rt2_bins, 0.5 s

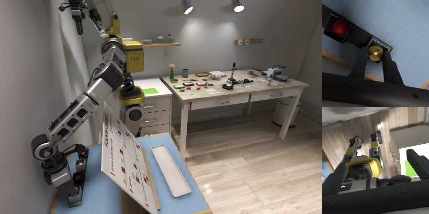R 228 -170 1310, 0 0 -100, 0 -100 0, 110. L 267 624 831, -15 -5 -99, -31 95 0, 27. Base. Camera 80 1128 1372, -25 -86 -44, -96 28 -1

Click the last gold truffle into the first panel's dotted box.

0 128 128 128 128 128 128 0 128 128 128 128 128 128 178 128 128 128
